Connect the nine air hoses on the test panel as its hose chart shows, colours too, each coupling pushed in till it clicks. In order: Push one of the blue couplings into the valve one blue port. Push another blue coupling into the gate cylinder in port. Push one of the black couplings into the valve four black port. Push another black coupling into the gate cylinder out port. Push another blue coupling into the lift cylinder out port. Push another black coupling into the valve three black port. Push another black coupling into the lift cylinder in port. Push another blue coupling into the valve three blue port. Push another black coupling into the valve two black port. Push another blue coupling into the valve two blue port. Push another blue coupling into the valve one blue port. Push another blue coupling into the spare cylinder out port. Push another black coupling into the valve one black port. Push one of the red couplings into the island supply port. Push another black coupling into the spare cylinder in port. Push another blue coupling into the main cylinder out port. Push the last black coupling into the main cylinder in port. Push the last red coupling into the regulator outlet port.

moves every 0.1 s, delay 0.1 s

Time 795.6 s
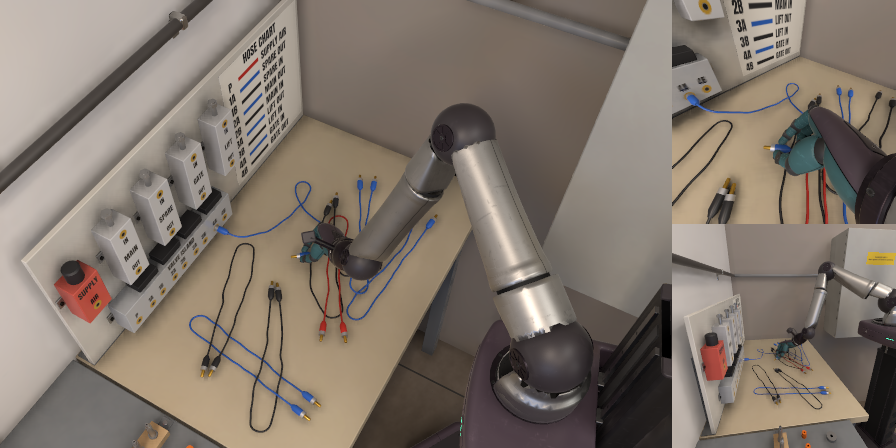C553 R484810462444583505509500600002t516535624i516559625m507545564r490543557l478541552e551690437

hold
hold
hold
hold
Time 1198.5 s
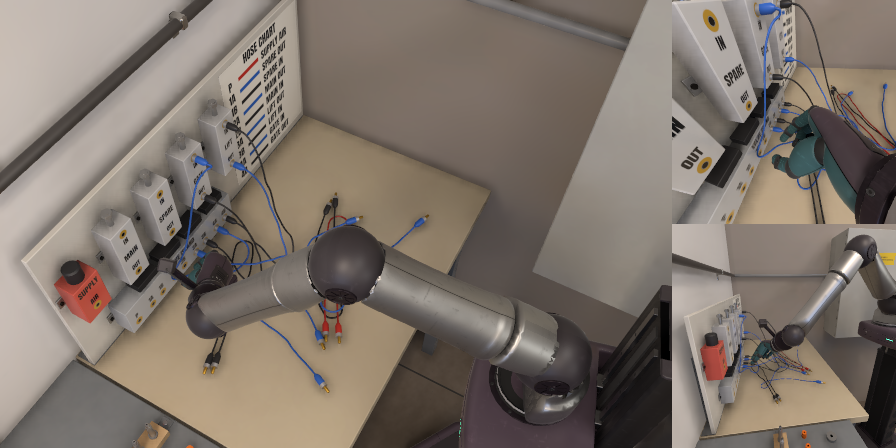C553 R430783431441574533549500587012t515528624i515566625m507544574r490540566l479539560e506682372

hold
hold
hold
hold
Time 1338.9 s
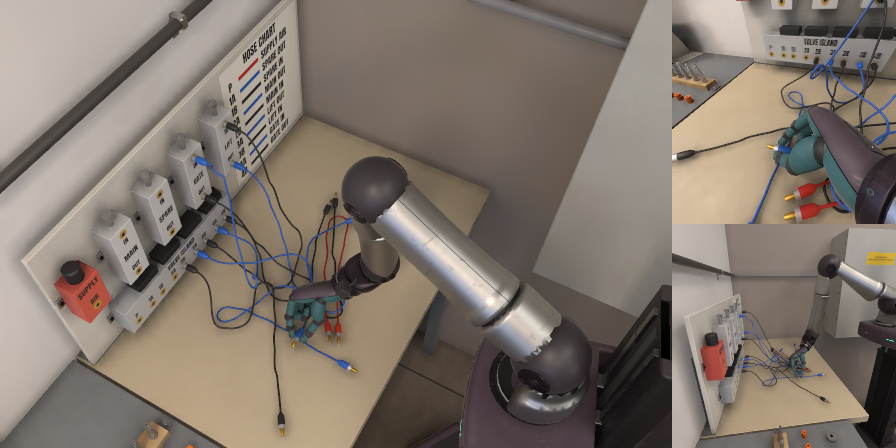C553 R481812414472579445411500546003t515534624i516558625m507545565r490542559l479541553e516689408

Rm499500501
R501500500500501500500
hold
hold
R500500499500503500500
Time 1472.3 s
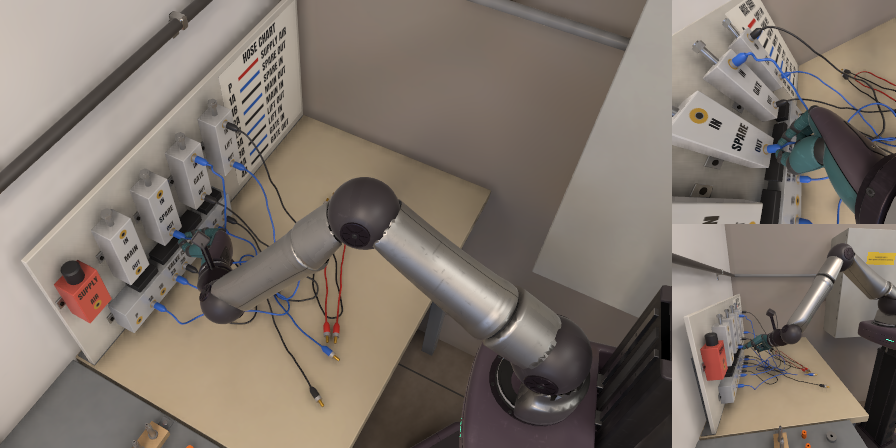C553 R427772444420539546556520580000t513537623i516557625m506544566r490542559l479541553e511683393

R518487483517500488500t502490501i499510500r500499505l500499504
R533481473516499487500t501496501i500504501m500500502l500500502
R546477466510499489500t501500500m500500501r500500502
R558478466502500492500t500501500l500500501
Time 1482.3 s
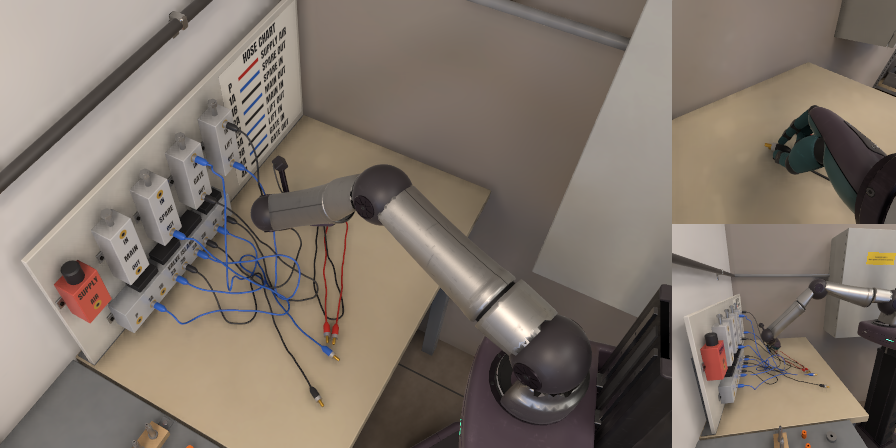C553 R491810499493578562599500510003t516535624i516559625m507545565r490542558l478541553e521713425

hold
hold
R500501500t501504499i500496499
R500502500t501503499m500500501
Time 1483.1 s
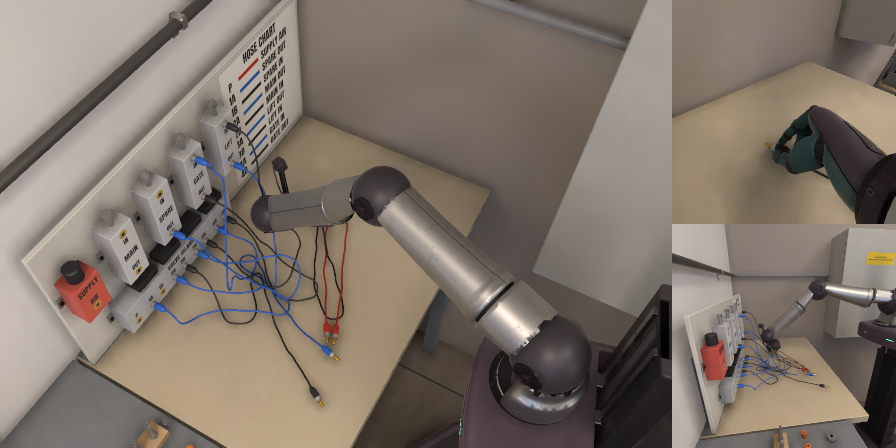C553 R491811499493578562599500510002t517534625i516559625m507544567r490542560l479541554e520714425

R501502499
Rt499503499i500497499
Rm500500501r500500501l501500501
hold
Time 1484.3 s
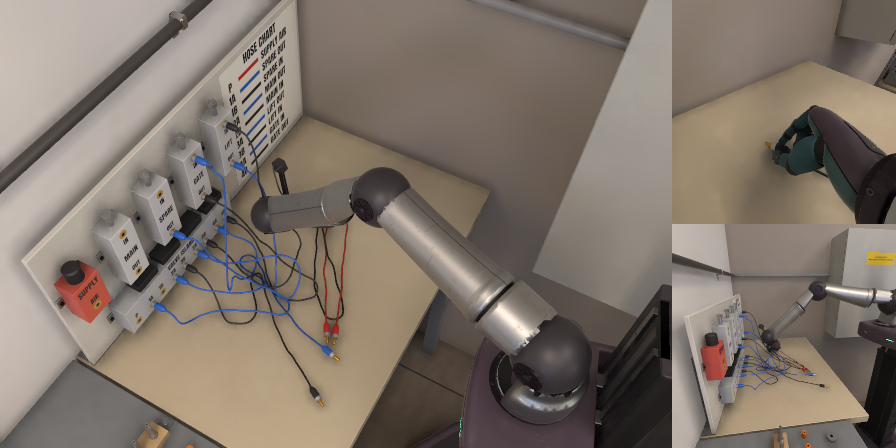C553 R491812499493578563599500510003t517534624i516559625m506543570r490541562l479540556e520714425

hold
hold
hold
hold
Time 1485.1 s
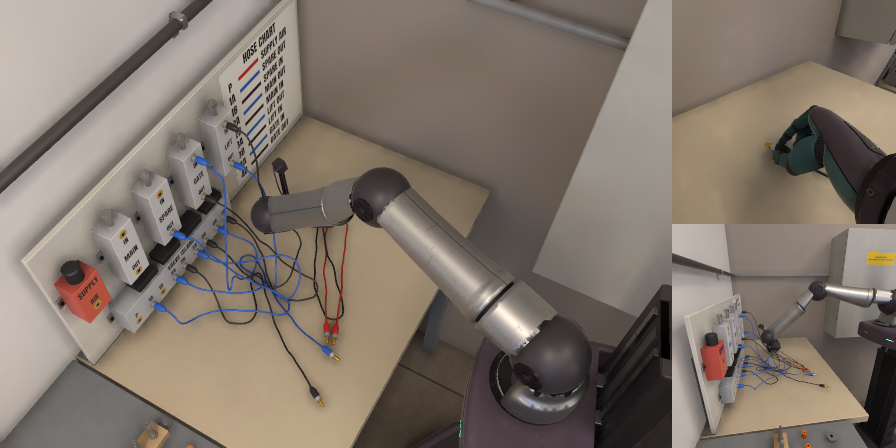C553 R491812499493578563599500510003t517534624i516559625m506543570r490541562l479540556e520714425

hold
hold
hold
hold
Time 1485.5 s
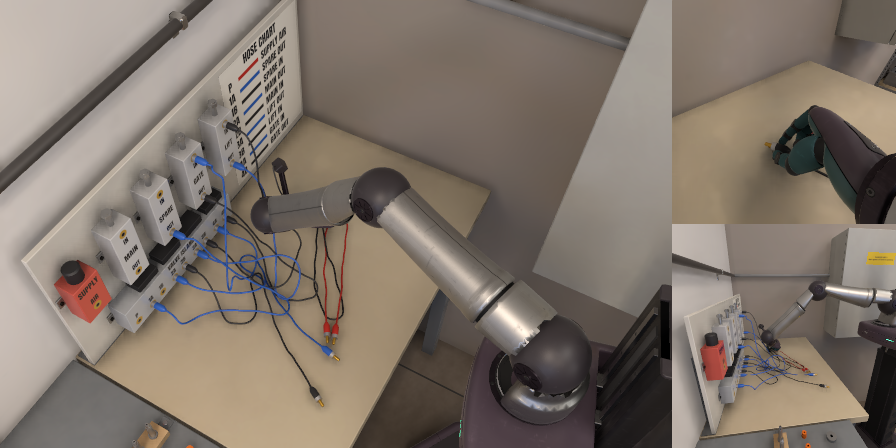C553 R491812499493578563599500510003t517534624i516559625m506543570r490541562l479540556e520714425

R501502499
hold
hold
hold
R501501499
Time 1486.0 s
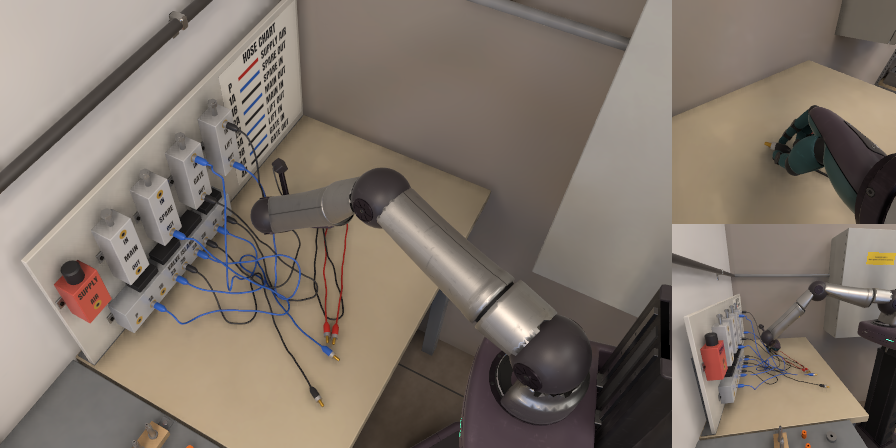C553 R491812499493578562599500510003t517534624i516559625m506543570r490541562l479540556e520715425

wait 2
R501500499t500507499i501493499
R502497498t500512497i502488497m500501498r500500498l500500499
R506489495500498500500t500516495i502485495m500500497r500500497l500501498
R511479490500496500500m500500497
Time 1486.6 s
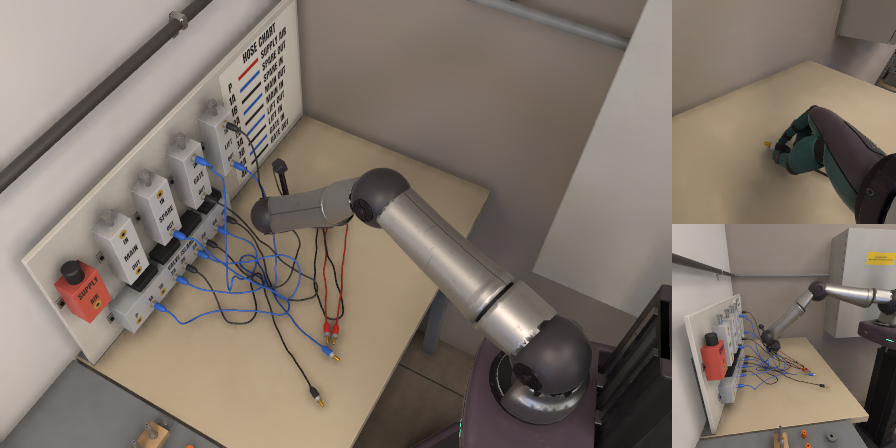C553 R491812499493578562599500510002t517534624i516559625m506544569r490541562l479540556e520715425

R520466478501490500500t501511496i502489496m500500497r500501497l501501498
R528458464501485500500t500507498i501493498m500500497l500501498
R532457450501481500500m500501498r500501498l500501498
R531460439501480500500t500509498i501492497m500501498r500501498
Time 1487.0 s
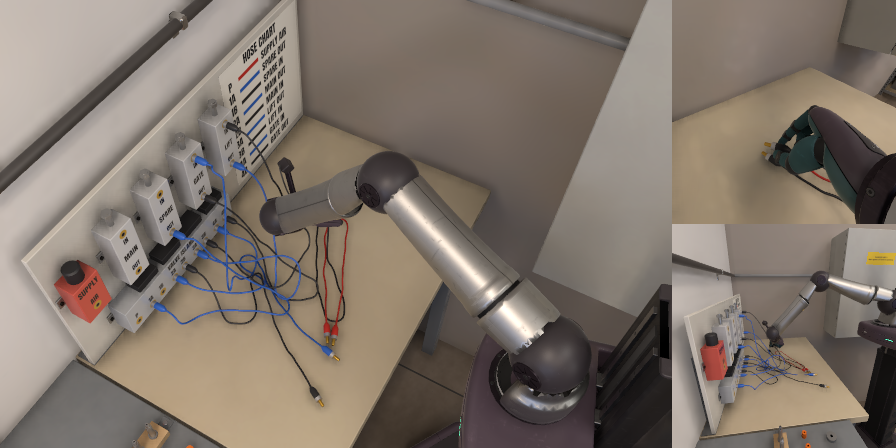C553 R495804494488577562598500519002t516534624i516558625m506544565r490542558l479541553e523700423

R525466431501479501500t501511497i502490496l500500499
R518471427501479501500t501512496i502488496l500500499
R510476425501479501500t501514496i502487496m500500499
R502480424501479500500t501515495i502485495
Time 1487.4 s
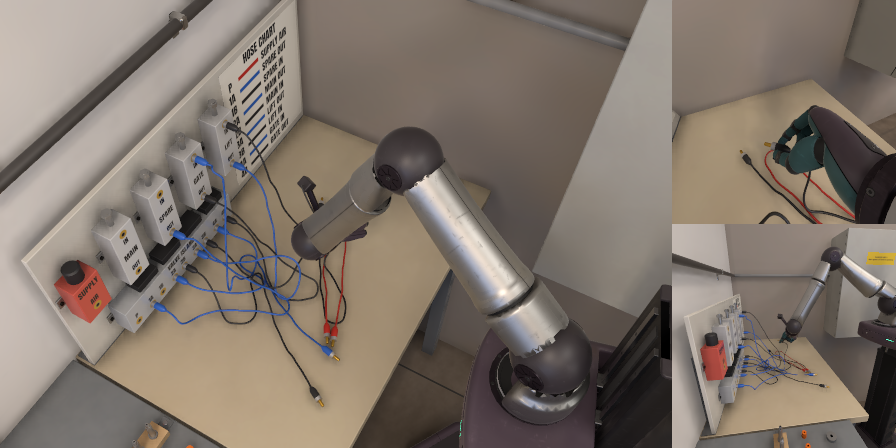C553 R503793475474576559592500540002t516535624i516558625m506545564r490543557l478542552e528678412

R494484424501479500500t502515495i503484494
R486486426501479500500t501514496i502486495r499501499
R477489428501480501500t501512496i502488495
R470492431501480501500t501508498i501492498
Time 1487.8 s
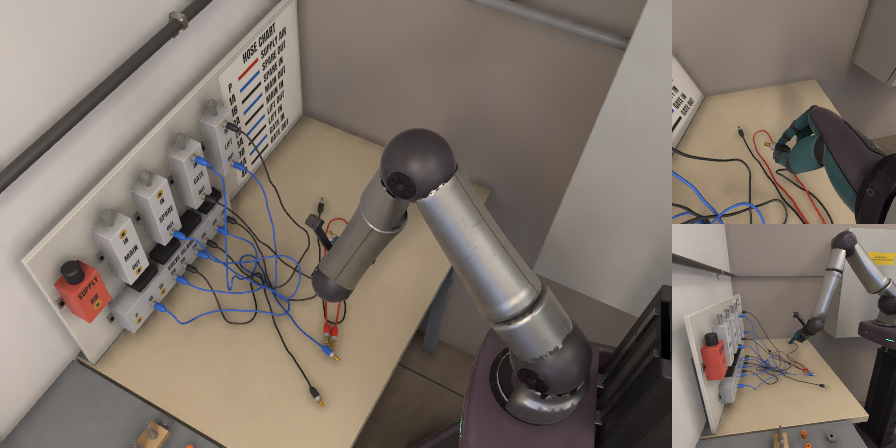C553 R502787452461575553580500559002t516535624i516558625m506545563r490543556l478542551e529668400

R461495435501481501500t501507498i501493498
R455498440500482500500m500500501r500499501
R448500446500484500500
R442502452499485499500
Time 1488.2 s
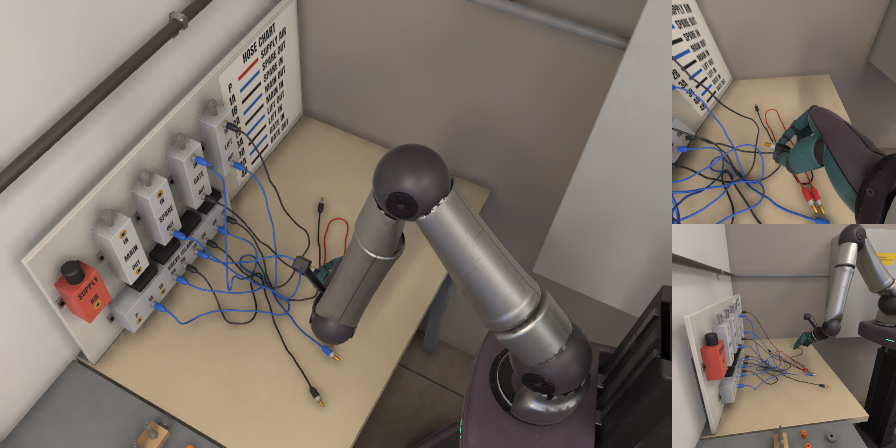C553 R490785431450574545567500574003t516535625i516559626m506545563r490543556l478542551e525666391

R436505460499486499500
R432508468499487499500
R429511479499489499500
R427515489499491499500t501508498i501492497l501500501
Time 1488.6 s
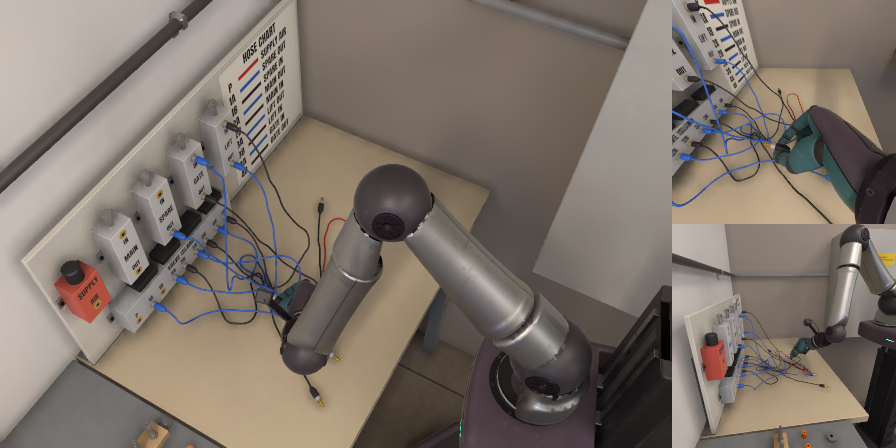C553 R471787417445575536555500584003t516535625i516559626m506545564r490542557l478542551e519670386

R427518500499493499500t501510497i502490496l501500500
R427520510499494499500t501511496i502489496m500500499
R429522520499496498500t501513496i502488496r500501499
R433524527499498498500t502514495i502486495
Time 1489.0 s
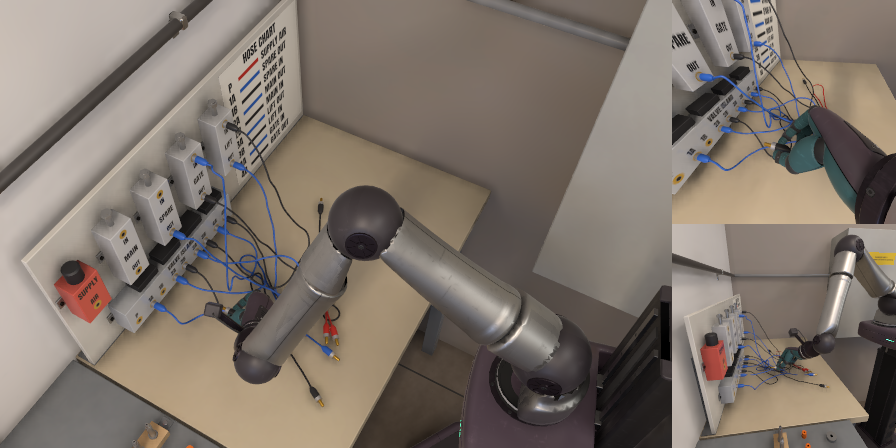C553 R449792414444577531547500588002t516535625i516558625m506545564r490542557l478542552e511680386

R439524531t502516495i502485494
R447522532499500499500
R458516528
R469511523499501500500
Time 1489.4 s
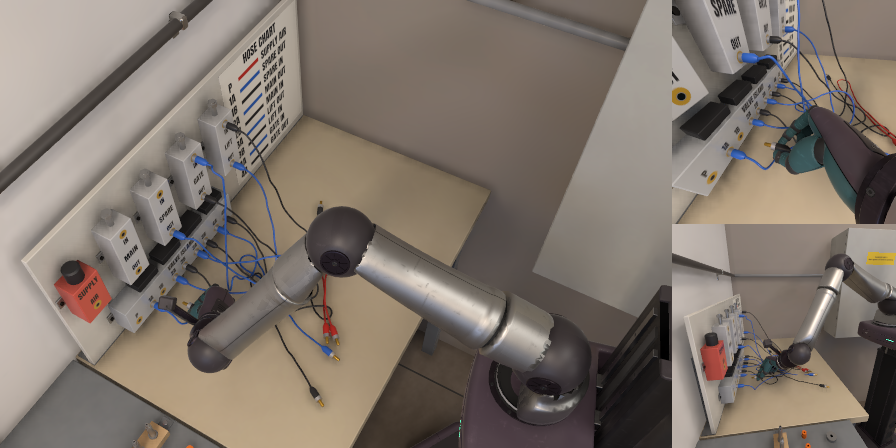C553 R428800422445578529546499589002t516535624i516558625m507545563r490543556l478542551e503695389

R481506515
Rt502513496i502487496l500500499
Rt501508498i501492498
Rt501507498i501493498
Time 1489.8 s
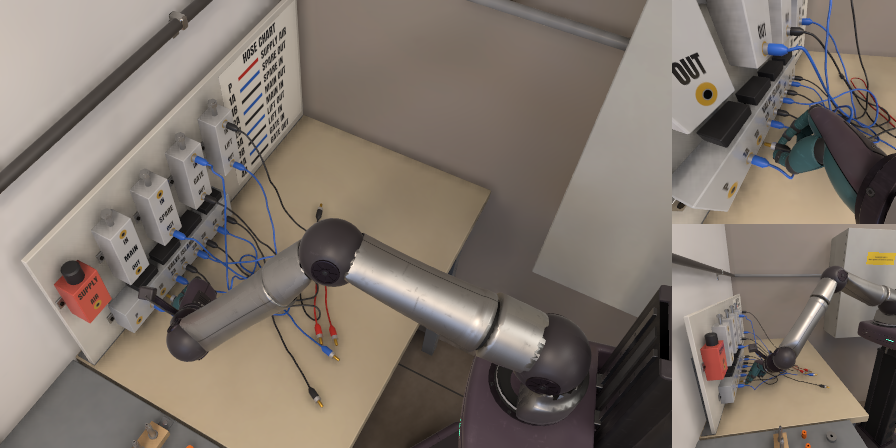C553 R420803428446579529547500588002t516535624i516558625m507545563r490543556l478542551e501703390

Rm500500501l500500501
Rr500499501
Rl501500501
hold
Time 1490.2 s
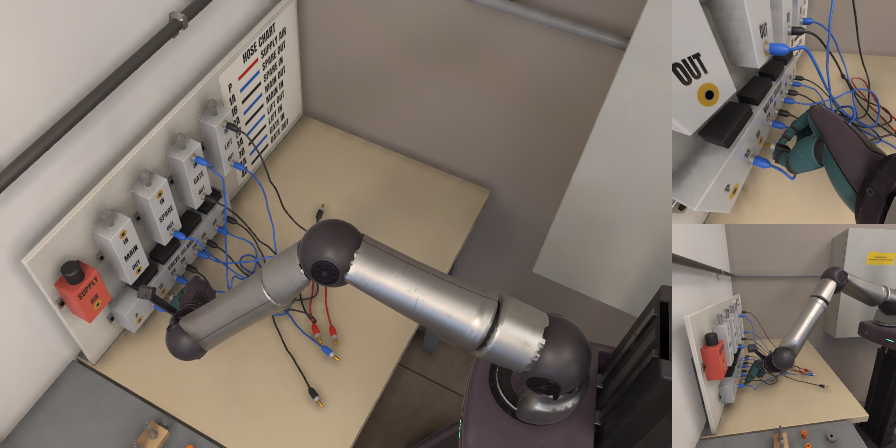C553 R420803428445579529547500588003t516534625i516559625m507545563r490543556l478542551e501703390

hold
R502499501
hold
hold
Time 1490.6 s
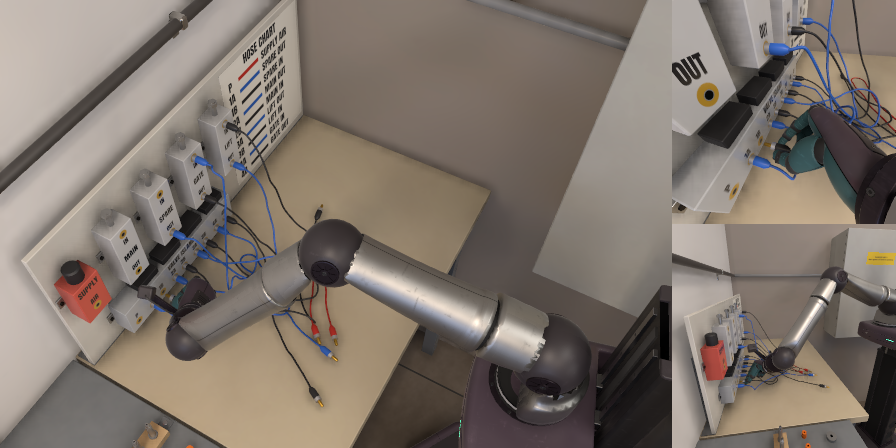C553 R420803428445579529547500588003t516534625i516559625m507545564r490542557l478542552e501703390

hold
hold
hold
hold
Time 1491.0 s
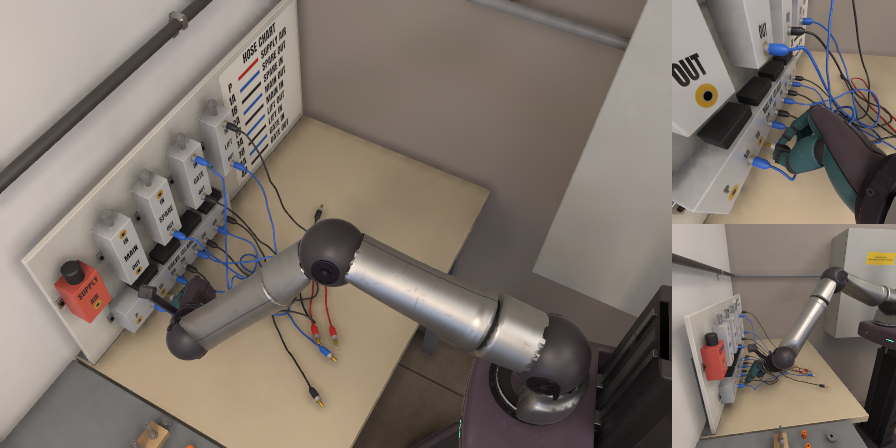C553 R420803428445579529547500588003t516534625i516559625m507545564r490542557l478542552e501703391

hold
hold
hold
hold
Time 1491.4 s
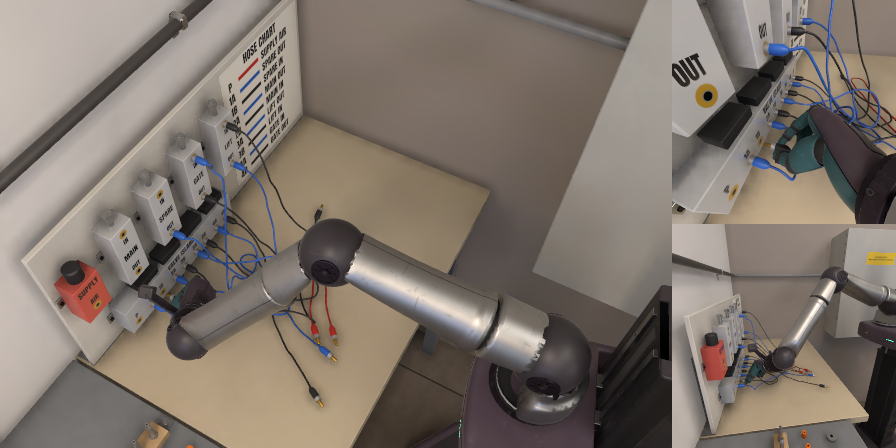C553 R420803428445579529547500588003t516534625i516559625m507545564r490542557l478542552e501703391

hold
hold
hold
hold
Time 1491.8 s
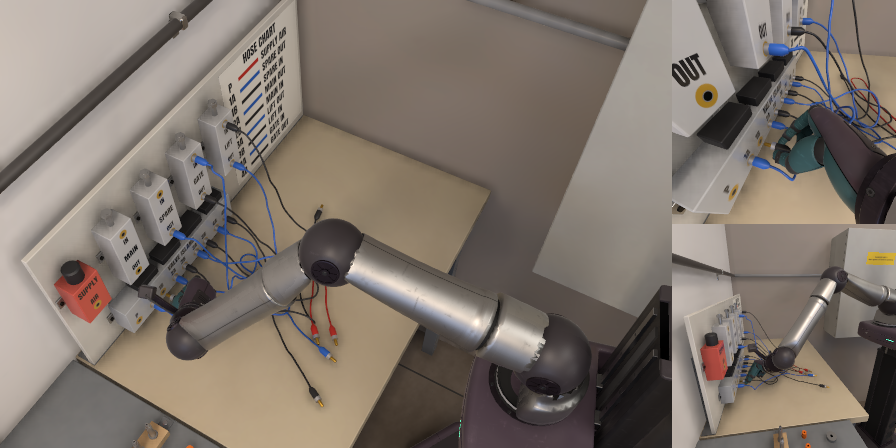C553 R420803428445579529547500588003t516534625i516559625m507545564r490542557l478542552e501703391

hold
hold
hold
hold
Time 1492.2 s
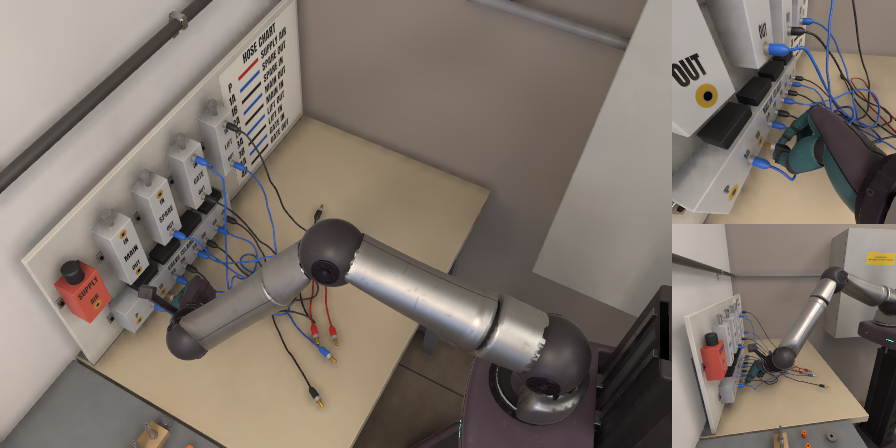C553 R420803428445579529547500588003t516534625i516559625m507545564r490542557l478542552e501703391

hold
hold
hold
hold
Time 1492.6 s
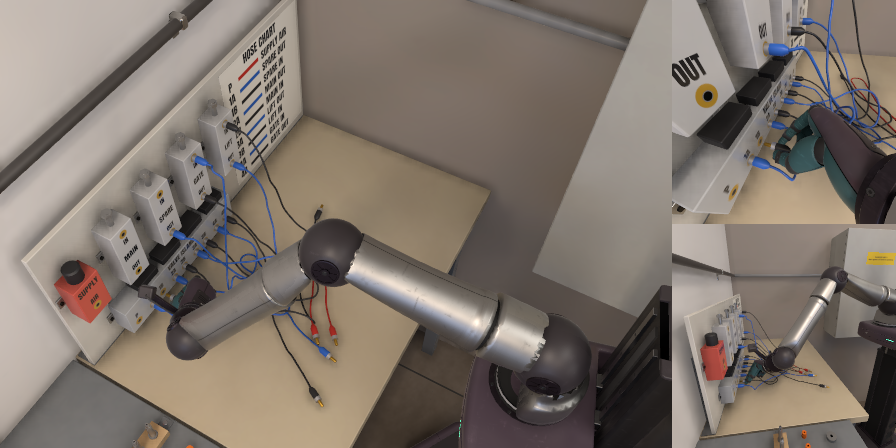C553 R420803428445579529547500588003t516534625i516559625m507545564r490542557l478542552e501703391

R499498502500501499500
R498497503499502499500
R496497503
R496498503499501499500
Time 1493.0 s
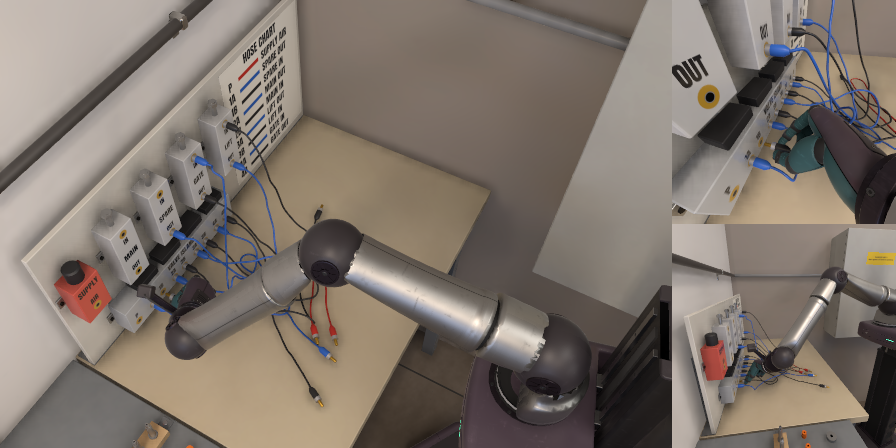C553 R420802428446579529547500588003t516534625i516559625m507545564r490542557l478542552e501704391

R497499503
R497499503
R498499503
R498499502
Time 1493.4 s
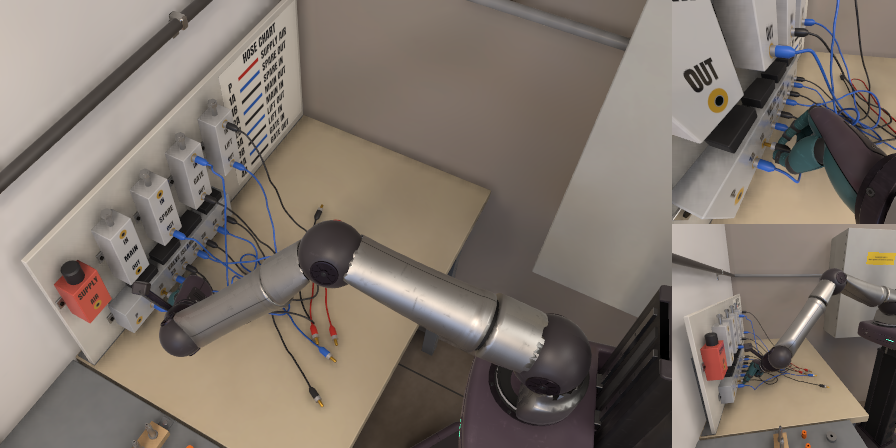C553 R418802429447580529548500588003t516534625i516559625m507545564r490542557l478542552e501705391

hold
hold
R500499501
hold
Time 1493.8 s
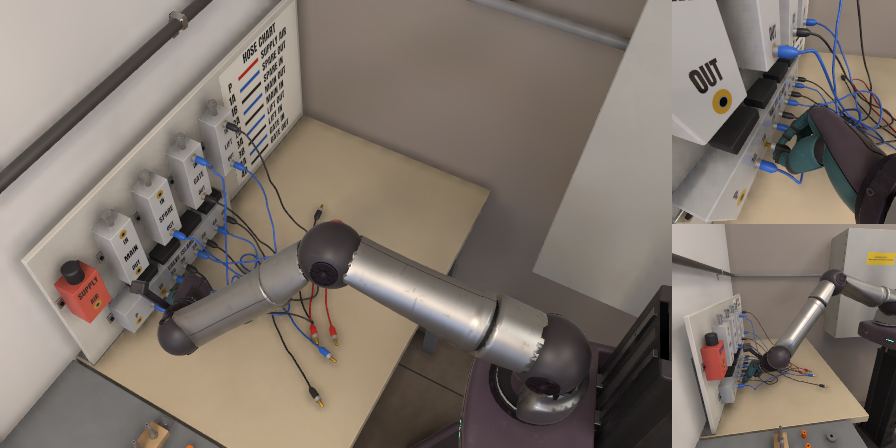C553 R418802430447580529548500588003t516534625i516559625m507545564r490542557l478542552e501706391

hold
hold
Rt502508498i501492497
Rt503509497i502490496
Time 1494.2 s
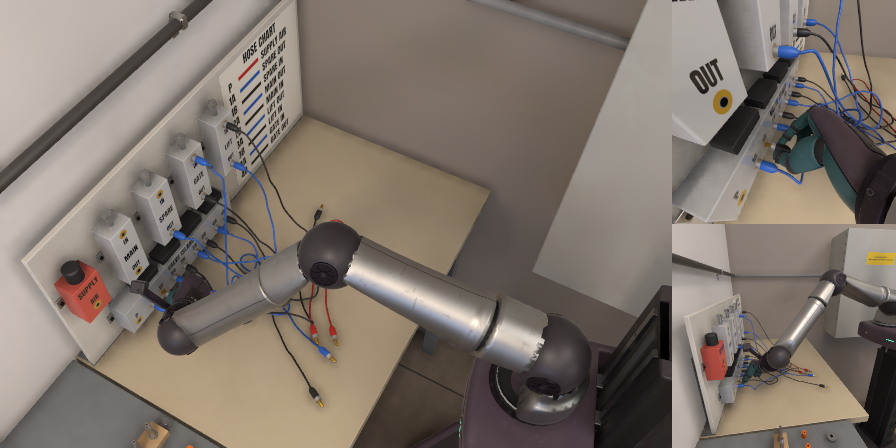C553 R417802430447580529548500588002t516534625i516559625m507545564r490542557l478542552e501706391

Rt503511497i502489496r500501499
Rt503513496i502488496m500500499
Rt502514495i502487495l500500499
Rt502516495i502485495
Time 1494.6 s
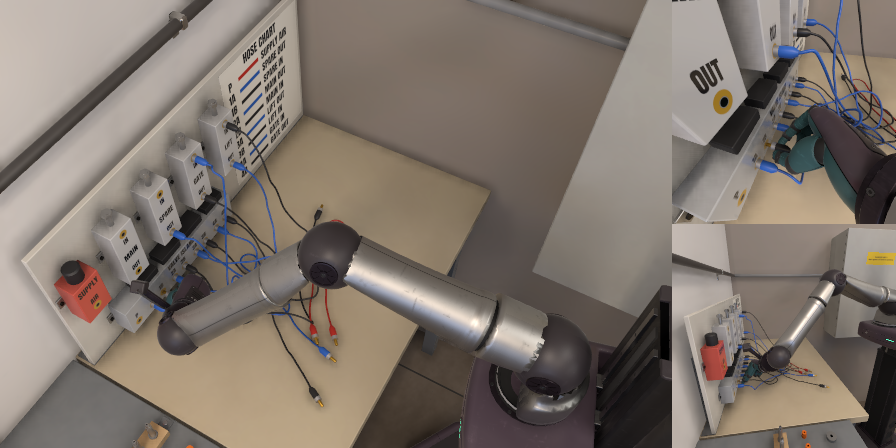C553 R417802430447580529548500588002t517535625i516558625m507545564r490543557l478542552e501706391

Rt503518493i503482493
R500499501t503517495i503483494
R499499501500501500500t503519493i503482492
hold
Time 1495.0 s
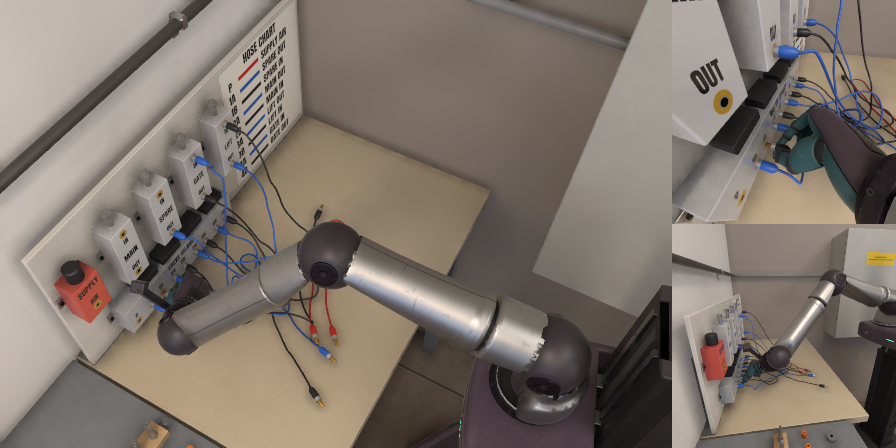C553 R417802430447580529548500588002t516535624i516558625m507545563r490543556l478542551e501706391

R499499501500502500500
R499500501i503482493
R499500501500502500500
R499500501500502500500
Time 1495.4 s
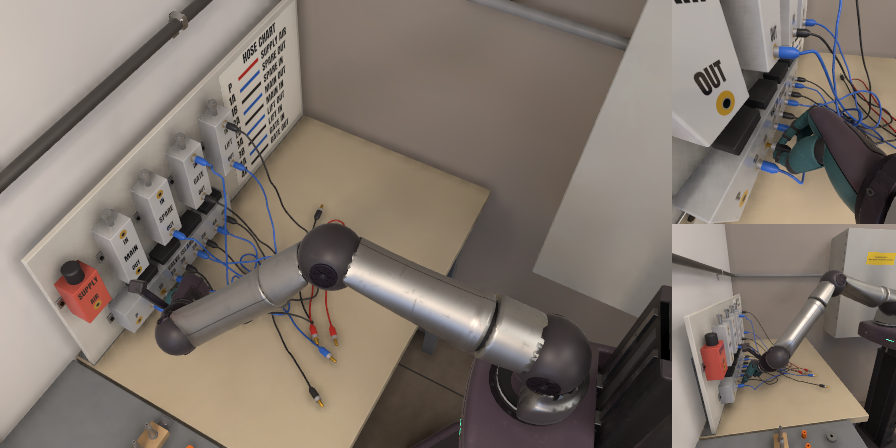C553 R417802430448580530550500587001t516535624i516558625m507545563r490543556l478542551e500707391

R498499502500503500500
R498499502500503500500
R498499502500504500500
R497499502
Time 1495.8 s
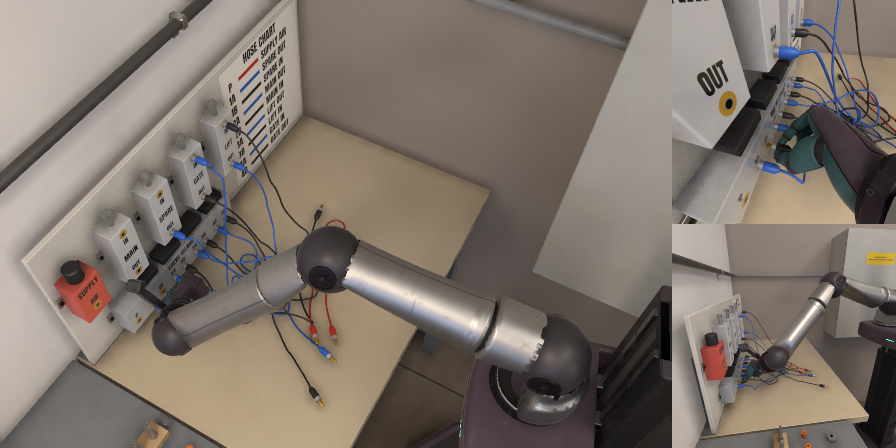C553 R417802430449580531552500585001t515536624i516559625m507545563r490543556l478542551e500708390

R497499501500502501500
R497499502t506518494
R497499502
R498500502
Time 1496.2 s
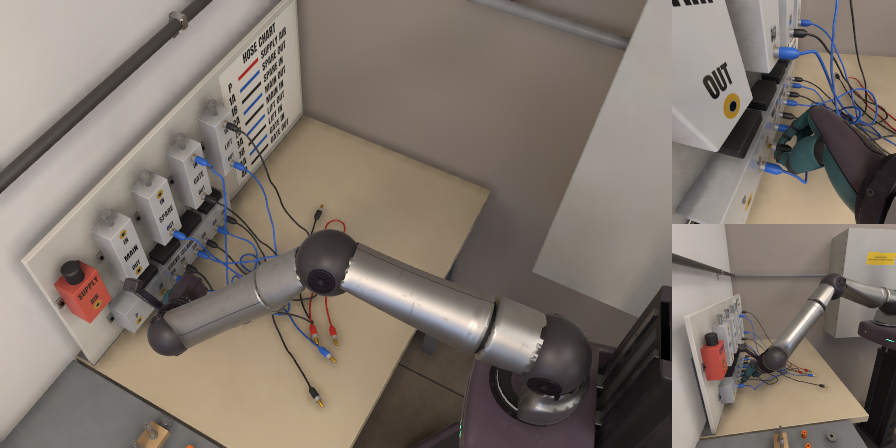C553 R416802430450580532554500584001t515536624i516559625m507545563r490543556l478542551e499709390

hold
hold
hold
R500500501t504513496i502486495
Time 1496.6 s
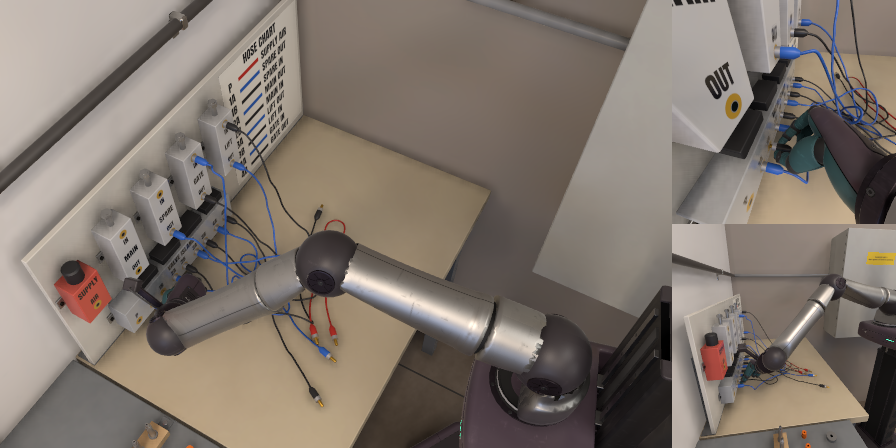C553 R416802430450580532554500584001t515536624i516559625m507545563r490543556l478542551e499710390

R502500500501501501500t501504499i500496499
R505501498502502508500t500499500i500501500
R508502497504503515500t500497500i499503500
R511504495505503521500t501497500i500503500
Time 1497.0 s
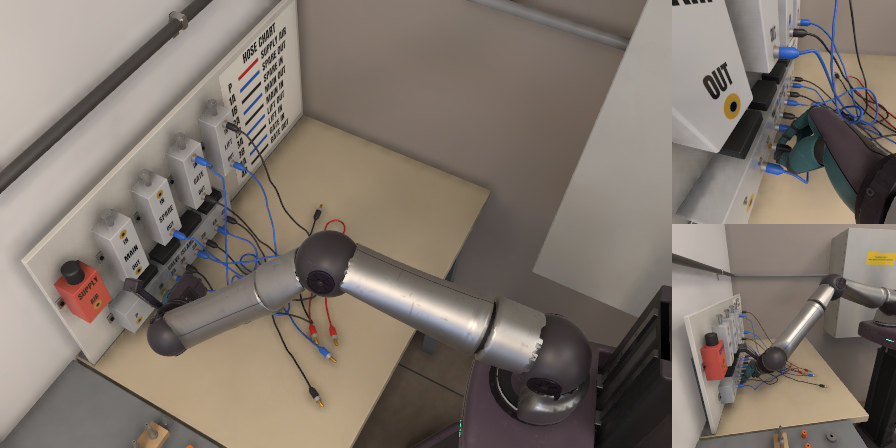C553 R416802431448579533555501584003t514534624i516560625m507545563r490543556l478542551e499709390

R513504494505503524500
R513504493505504525500t500498500i500501500m500500501r500500501l500500501
R513505493505504525500m500499505r500498503l500499504
R511505494506504526500t500499500m500499504r500499503l500499503
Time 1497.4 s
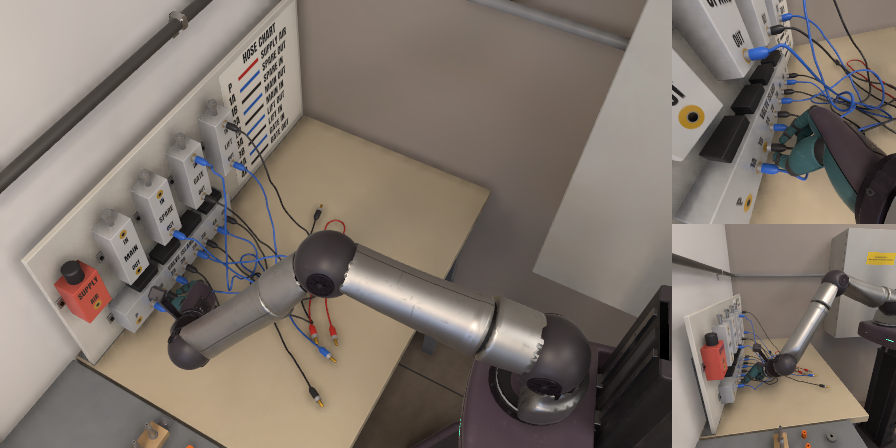C553 R419803429433563539557509582007t515531624i516563625m507545563r490543556l478542551e499706387

R509504496506504525500m500499507r500498506l501498505
R506503497504503518500m500500504r500499504l500500503
R503501499502502511500m500501504r500500504l500500503
R502500500m500500502r500500502l500500502
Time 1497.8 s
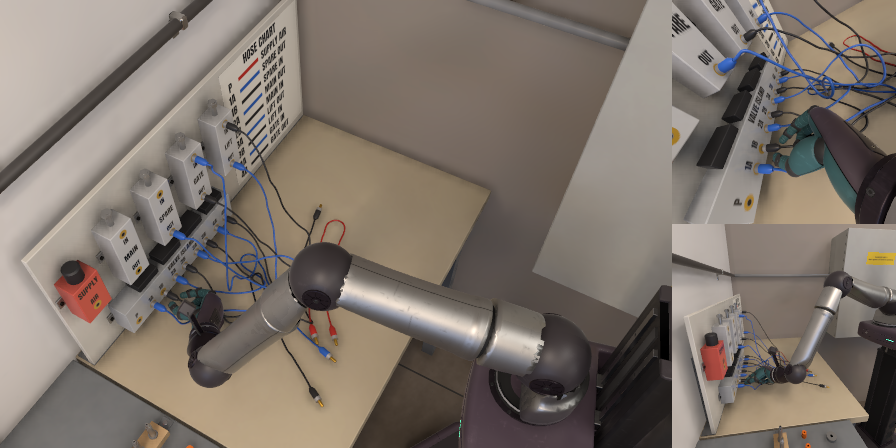C553 R421803428421542545556519580008t515531624i515563625m507543570r490541562l478540556e497708383

Rm499500502r500500502
Rm499500502r500500502
Rm500500502r500500502l501500501
Rt500505500i500495500m500500502r500499502l501499501
R501499501r500499501
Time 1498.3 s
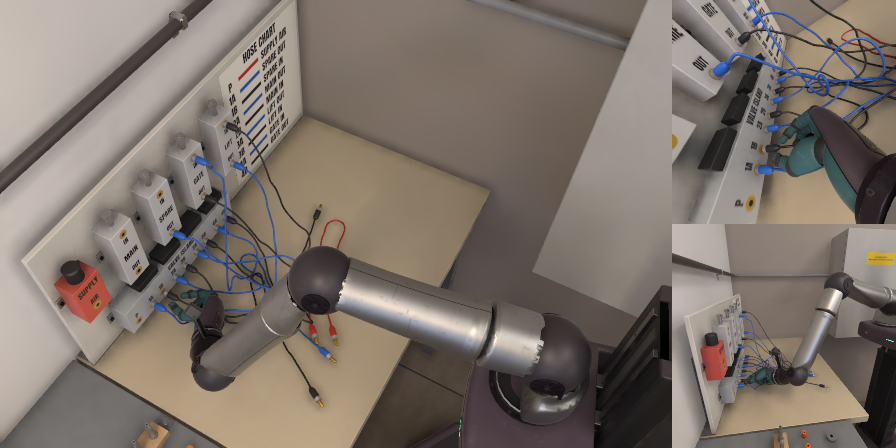C553 R421803428420538546556521580008t515531624i515563625m506544573r490541565l478540558e497709382

Rt500505500i500495500
Rt500505500i501495500
R501499501t500505500i501495500
Rt500501500i500497500
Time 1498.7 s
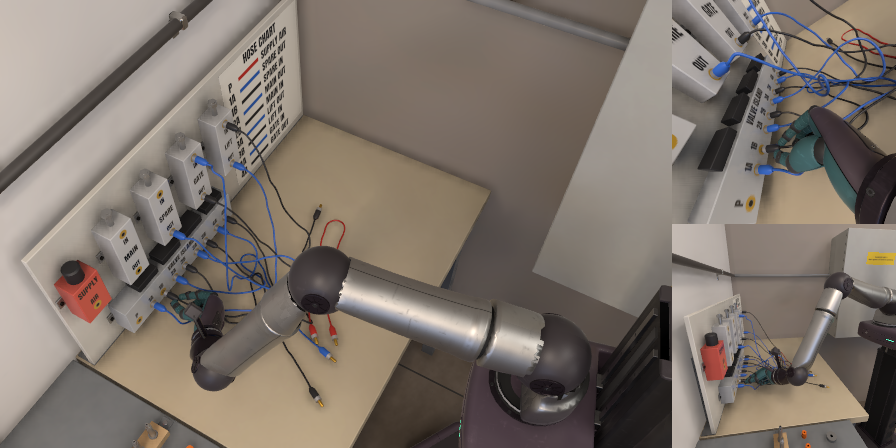C553 R421803428420539546556521580000t515536625i516557626m506544574r490540566l479539559e497709382

Rt501508497i501491497m500500499r500500499
Rt501514495i502485494m500500497r500500497l500500498
Rt502519494i503481493l501500497
R499499501t502518494i503482493m500500497r500500497
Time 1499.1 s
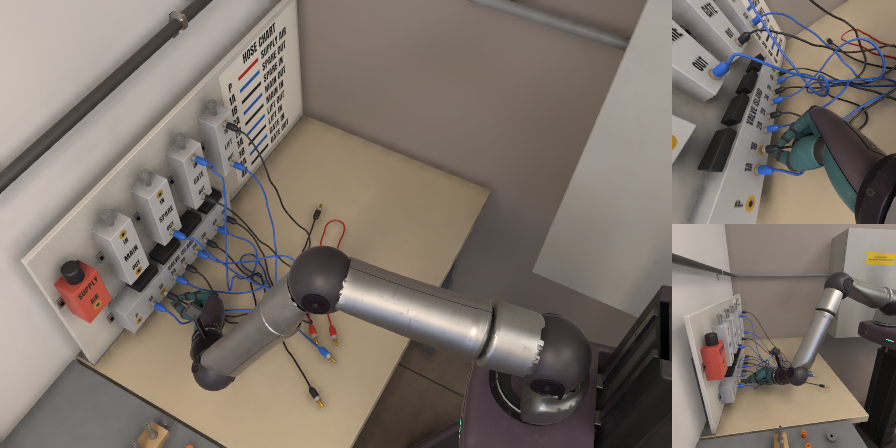C553 R421803428420539546556521580000t515538624i516555626m506544573r490540565l479539559e497709382

R498498502t502519493i503481492m500500497r500500497l501501497
R496498502i504480492m500500497r500500497
R494497503t502519493m500500497r500500497l500500498
R492497503t504514495i496486494m500500497r500500497l500500498
